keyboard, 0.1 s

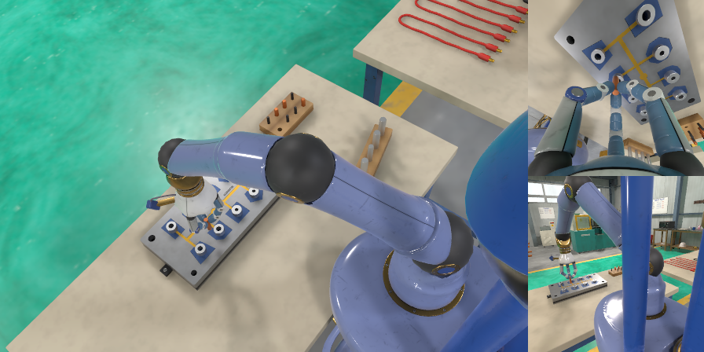R -238 996 532, 1 100 0, 29 0 96, 6, tips 0 -11 146, 9 5 146, -10 6 146. Base. Camera 1965, -9 84 54, 99 10 0

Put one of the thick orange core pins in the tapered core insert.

> a5 f1 s10 x6
